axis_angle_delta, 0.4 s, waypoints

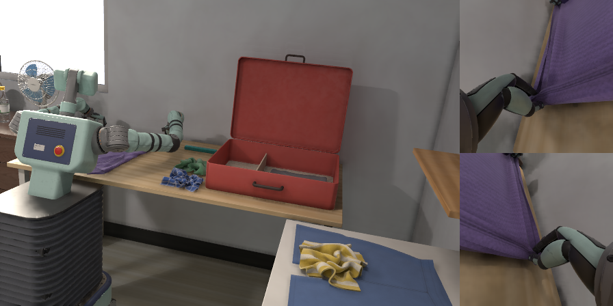R 770 -218 35, 23 1 -97, 69 71 17, 0, tips 13 37 103, 15 48 105, 4 48 105. L 766 219 35, 24 0 -97, -69 70 -17, 0, tips 12 -37 102, 15 -49 105, 3 -47 104. Base. Camera -1438 -1118 748, 92 22 -31, 26 -96 8

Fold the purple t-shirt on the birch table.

right position: 1.0 0.0 -1.3; rotation: -0.47 -0.75 -0.47 0.2; thumb: 0.4 2.2 -1.2; index: 0.2 -1.8 -0.8; middle: 0.0 -0.9 -0.4
left position: 1.0 0.1 -1.2; rotation: 0.20 -0.91 0.36 0.3; thumb: 0.4 -2.1 -1.1; index: 0.2 1.8 -0.8; middle: 0.1 0.5 -0.3
base: 0.1 0.0 0.0
